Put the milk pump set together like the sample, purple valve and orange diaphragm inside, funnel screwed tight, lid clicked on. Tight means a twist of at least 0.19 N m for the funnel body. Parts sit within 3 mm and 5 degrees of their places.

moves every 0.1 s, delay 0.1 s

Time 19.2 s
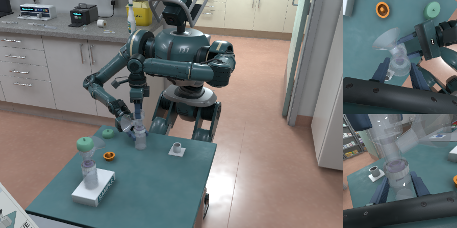C530 R472686524558522421419500441049e398674629 L469661524500600501513499599046e544613517

L500500499498558501500
L500500499499558501500
L500500499499558501500e500500500
L500500500498558501500
L500500500499558501500
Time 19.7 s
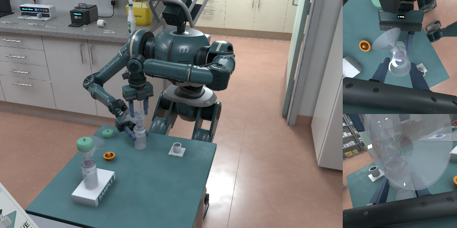C530 R472686523558523422420499441049e398674629 L469661524501600501595499531046e544615517

L500500499499558501500
L500500499499558501500
L501500499499558501500
L501500499499556501500
L500500499499547500500
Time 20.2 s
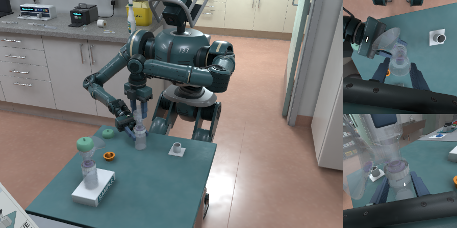C530 R472686524558523422420499441049e398674629 L470661524500600500570500428046e544618516

L500500499499535499515
L500500500499519500511
hold
hold
R500500500 L500500500500496499500
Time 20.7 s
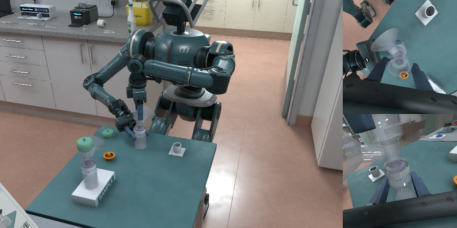C530 R472686524558522421419500441049e398674629 L470661524499600500523500403057e544619516

L500500500500477499500
L500500500501457500500
L500500501501448500500
L500500500500447500500
L499500500500447500500e500492501
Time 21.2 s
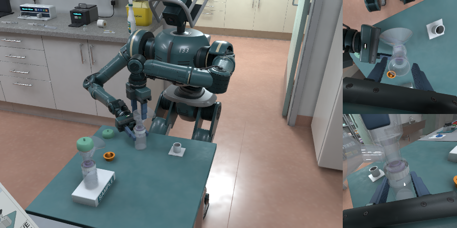C530 R472686524558523421419500441049e398674629 L470661524500600500570500429057e544618516

L500500500501446500500
L500500500501446500500
L500500500500446500500
L499500501500446500500
L499500501501447500500
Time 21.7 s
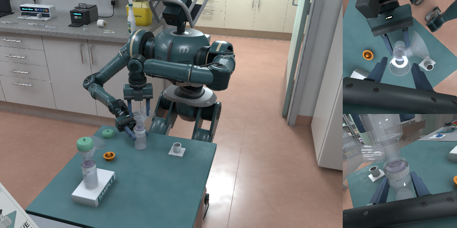C530 R472686524558523422419500441049e398674629 L470661524500600500597500524057e544615517

L500500500501447500500
L500500499501446500500
L500500499501446500500
L500500500500446500500
L500500500500446499500
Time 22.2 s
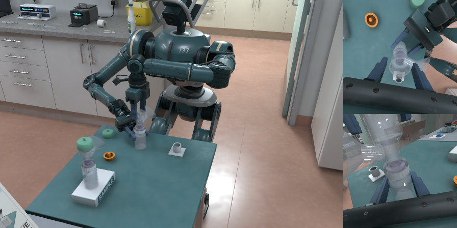C530 R472686524558523422419500441049e398674629 L469661524500600500530500595057e544613517

L500500500501447499500
L499500500501447500500e502493501
L500500500500446500500
L501500500500446500500
L500500500500447500500
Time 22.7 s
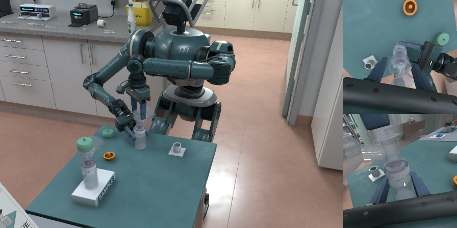C530 R472686524558523422419500441049e398674629 L469661524500600500433500574057e544610518

L500500499501447499500
L500499500501450500500
L500500500500469500500
hold
L500500500500499500500
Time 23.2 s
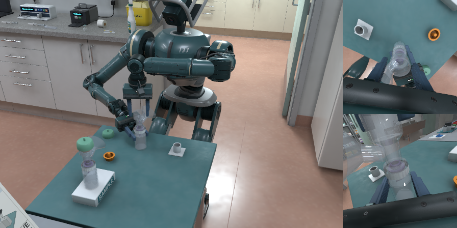C530 R472686524558523422419500441049e398674629 L469661523500600500400500496057e545608518

hold
L500500500500500500475
hold
L500500500
hold
hold
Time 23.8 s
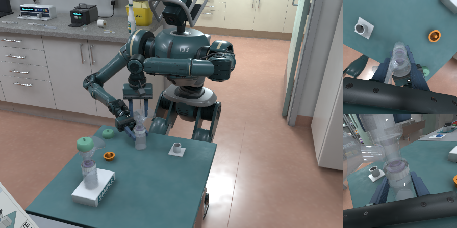C530 R472686524558523422419500441049e398674629 L469661523500600500400500495046e545608518

hold
L500500500500502500500
L500500500500513500500
L500500500500527500500
L500500500500541500500
L500500500499552500500e500504499
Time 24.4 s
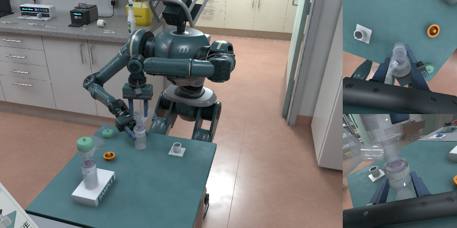C530 R472686524558523422419500441049e398674629 L469661523500600500401500516045e544608518

L500500500499556500500
L500500500499556500500
L500500500499556500500
L500500500499557500500
L500500500499557500500
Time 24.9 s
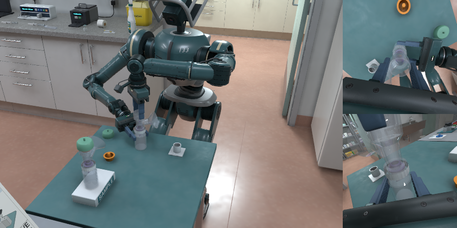C530 R472686524558522422420500441049e398673629 L469661524500600500464499593046e544612517

L500500500499557500500
L501500500499557500500
L501500500498557500500e500501500
L501500499498557500500
L500500499499556500500
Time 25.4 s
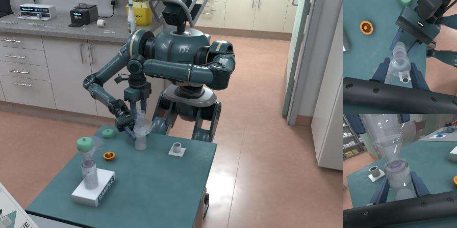C530 R472686523558522421420499441049e398674629 L469661524500600501567499574046e544615517

L500500499499556501500
L500500499498557501500
L500500499498556501500
L500500499499555501500
L500500499499551501500
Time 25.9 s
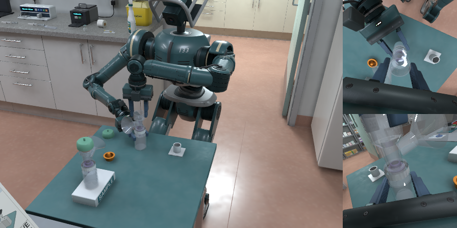C530 R472686523558523422419499441049e398674629 L470661524500600501597500476046e544617516

L500500499499545501500
L500500499499540501500
L500500499499535501500
L500500499499529500500e502497500
L500500500499524500500
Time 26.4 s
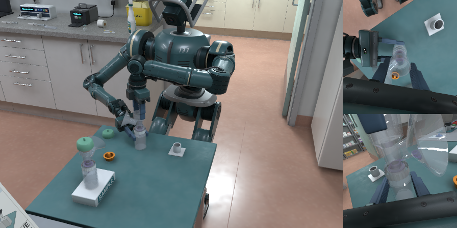C530 R472686523557523421419500441049e399674629 L470662524500600501547501412046e544619516

L500500500499518500500
L500500500499513500500
L500500499499508500500
hold
hold
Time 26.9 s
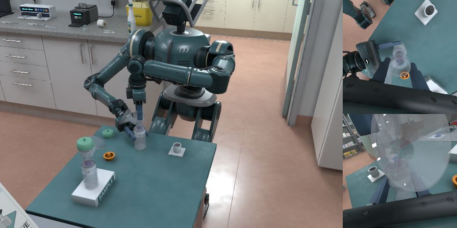C530 R471686523556523421419500442049e399675630 L470662524500600500520500402045e544619516

R501500501500498500528 L500500500500501500514
hold
hold
hold
hold
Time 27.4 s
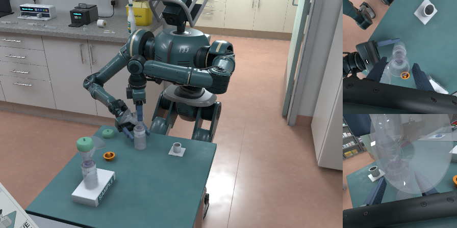C530 R471687524558523421419500441071e398674629 L470662524500600500519500402059e544619516

hold
R500500501 L500497500
R497498506 L500487500
R492496511 L499478499500497501472
R487495517 L492481494503482505500
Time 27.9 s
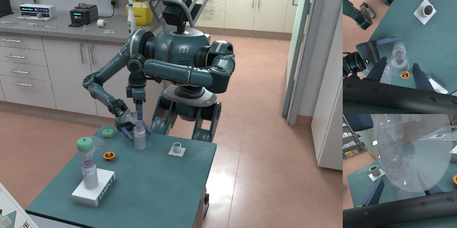C530 R471686525558523422420500441077e398673630 L470659523500600500519500402059e543617516

R483494522501501500493 L484491488507467508500
R477496523506503501500 L481502485510459509500
R471498521511505503500e486478524 L481509486512457510500
R470498518513507504500e488478520 L482514486513457509500
R472499515513508505500e491482516 L482516486515457507500
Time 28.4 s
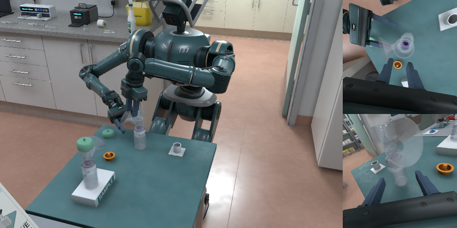C530 R459684536554531421417503444070e390664642 L462656518483598509570518430031e544619516

R474500513514509505500 L482518487518458507500
R475500511514510505500 L483520487520459506500
R477501509513510505500 L484522487522459505500
R477502509512511505500 L484523488524460504500
R478502508511511506500 L484524488526462503500
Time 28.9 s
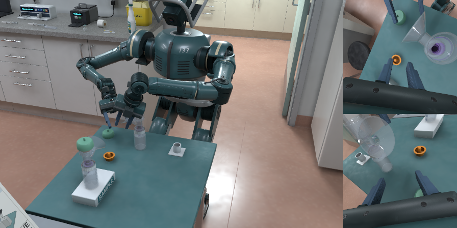C530 R445684543536555425408507461070e387656648 L452667510460590519592538511031e547630515

R479504508511511506500 L484525488527464502500
R481506507510511505500 L485526489528465502500
R484507506508510504500 L486527489528467501500
R489507504506508504500 L490524491524474500500
R492506503504505503500 L493518494518482500500
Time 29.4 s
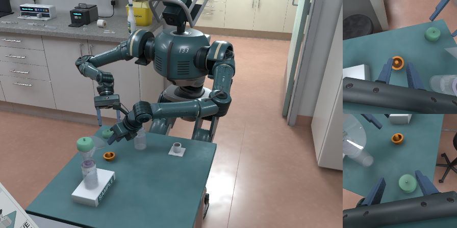C530 R434686547514572432402502482070e386654647 L444681504441575528556515581031e546644517

R496504502 L496509497510491500500
hold
hold
L500500500
R500501499500501500496 L499501500499500500490
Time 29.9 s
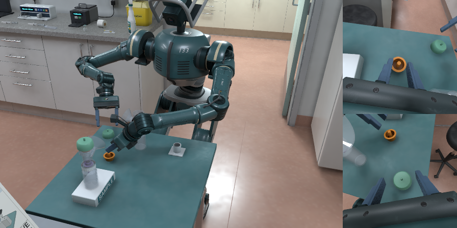C530 R431688547509574434401500487070e386655647 L442686502436570530542499591031e545648518

R500508496 L494504503
R500516494 L490508506
R500518495 L491512505
R500517497 L495514504
R500514499 L498512502
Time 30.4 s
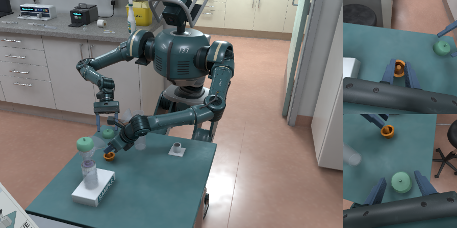C530 R431694545508574434401500488066e387658645 L438690504436571530542500591021e542649519

R500510500 L499508500
R500505500 L500504500
hold
hold
R500500500500500500472 L500500499500500500486
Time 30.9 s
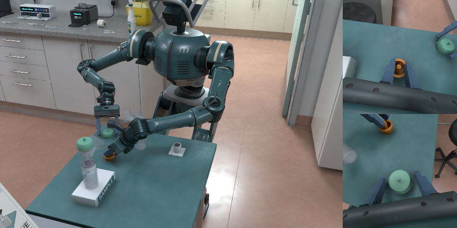C530 R431698545508574434401500488066e388659646 L438693505436571530542500591021e542651520

hold
hold
hold
hold
L500499501500500500496
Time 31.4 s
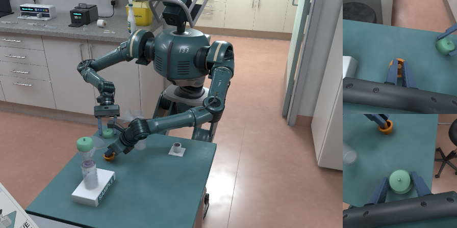C530 R431698545508574433401500488053e388659646 L438693504436571530542500591011e542651520

L500500501500500500504
L500500500
hold
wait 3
R500497500 L500488500
R500493500 L501473500500499500500
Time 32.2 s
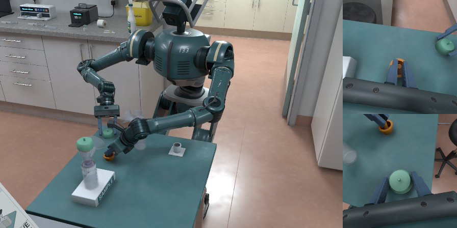C530 R431698545509574434401500488053e388659646 L438693505436571530542500591011e542651520

R500489500 L504458501500498500500
R500486500 L506448502500497500500
R500482500e496490497 L510443504500496499500e515469491
R500479501 L514443506500495499500e519468492
R501476501 L519444508501494499500
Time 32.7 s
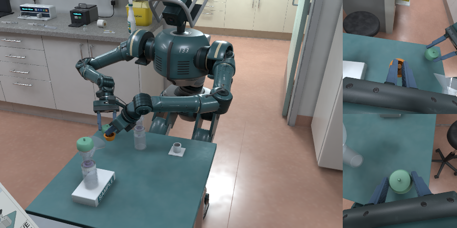C530 R431690545508574433401500488053e387657645 L441666506434571525536500593011e547639516

R501475500 L523446510501493500500
R500474500500499500500 L529450513500491500500
R501474500 L536457516500490499500
R500476500 L544469518500489500500
R500479500 L549483520500488500500
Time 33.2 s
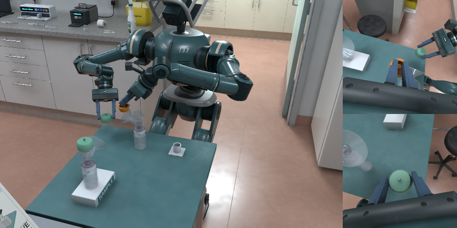C530 R432676545509574433401500487053e385652643 L458639513431571513519500598011e564624514

R501482500 L550503521501489500500
R501485500 L545519520501491501500
R500490500 L534527515501494501500
R500493500 L522525510501497500500
L510515505
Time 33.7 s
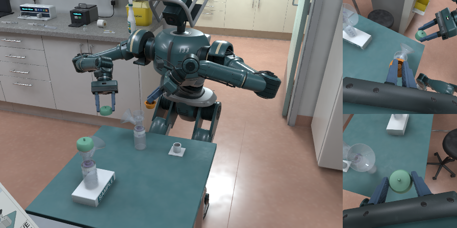C530 R432668545509574434401500487053e384649640 L481644523429570501502500600011e591625520

L503506501
hold
hold
L490500500
L480500501e479495492
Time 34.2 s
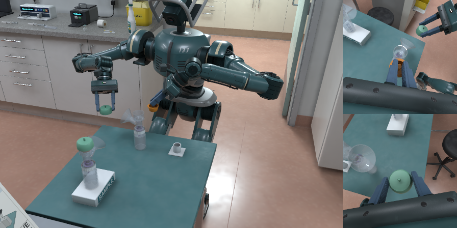C530 R432668545509574434401500487053e384649640 L482647523429570501502500600011e594627521

L473502501
L471504501
L477508500
L485511500
L493511500
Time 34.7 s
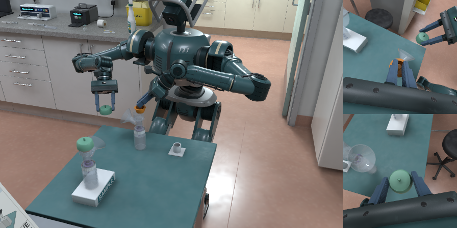C530 R431668545509574434401500487053e384649640 L468650524429571502502500600011e581626517

L498510500
L501509500
L501508500
L500505500
hold
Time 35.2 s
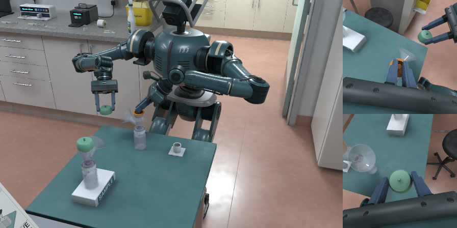C530 R432668545509574434401500487053e384649640 L467655524429570501502500600011e580629516

hold
L500501500500500500520
hold
hold
hold
hold
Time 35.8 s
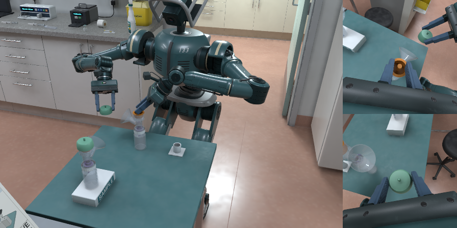C530 R432668545509574434401500487053e384649640 L467655524429570501502500600030e580629516

hold
R505495498500499500500 L504495500
R513488496501497500500 L512488500
R525479493501494501500 L525482497500502500540
R538471491501489501500 L538479492500506500540
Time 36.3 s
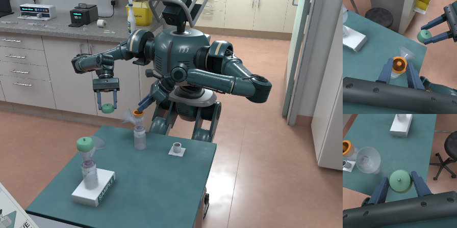C530 R435664544511575434401500484053e385649636 L471652524429570502502500600031e583628517

R547469489501484500500 L546481488500511501540
R550473488500482500500 L549485485500515502540
R546481489499483499500 L544488485500514502540
R536491491499487499500 L533491489500509501540
R522497494499493499500 L519494493500505500538
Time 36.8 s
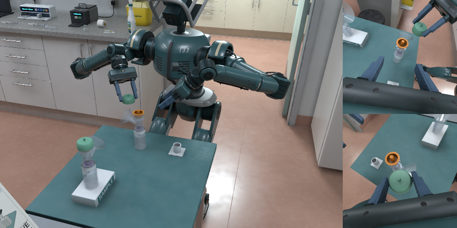C530 R460651538529575440410500456053e391646611 L495643517429568516523501597076e602629526

R509499498 L508498497
hold
hold
hold
R503500490
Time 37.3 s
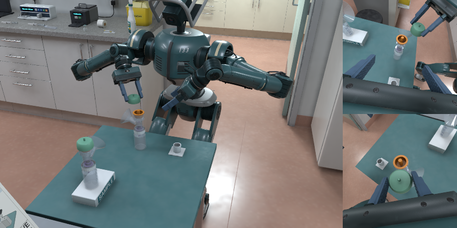C530 R464650537532574441412500453053e393646607 L499642516429568519526500597110e605629528

R507501481
R510502475
R510502473
R509505478
R506508484
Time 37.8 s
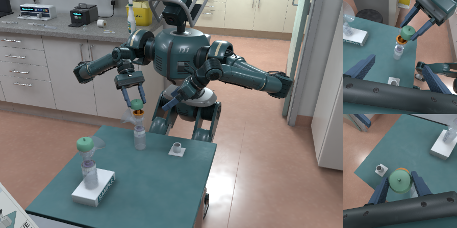C530 R468652526532575441412500453053e398646599 L499642516429568519526500597110e605629528

R503509492
R501509497
R501509500
R500508500
R499507500
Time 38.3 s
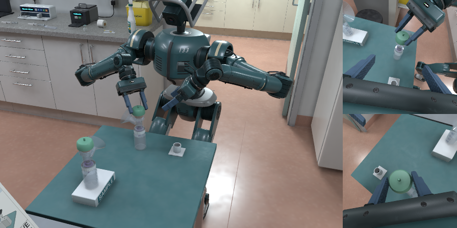C530 R470656523532574441412500453053e400648597 L499642516429568519526500597110e605629528

R500507500
R500509500
R499511500
R499511500
R499510500
